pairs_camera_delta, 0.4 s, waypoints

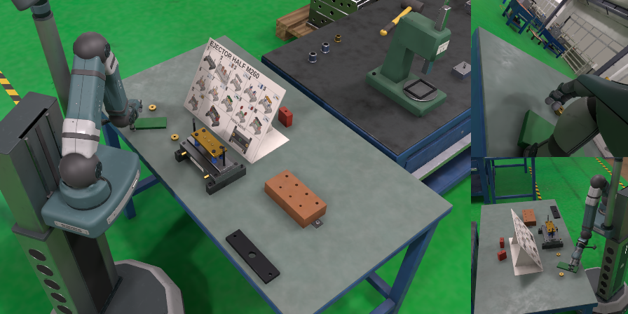R -387 -148 2056, 5 44 89, 12 -89 44, 72, tips 15 3 124, 24 89 126, 7 90 126. Base. Camera 1411, -1 -69 -72

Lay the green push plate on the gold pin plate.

position x=-8 y=-20 z=+17 rotation rx=+0.3 ry=-0.7 rz=-0.6 grip=-3 thumb thumb_x=+2 thumb_y=+3 thumb_z=+0 index index_x=+0 index_y=-1 index_z=+0 middle middle_x=+0 middle_y=+0 middle_z=+0 | base forward=+0 left=+0 turn_left=+0.0
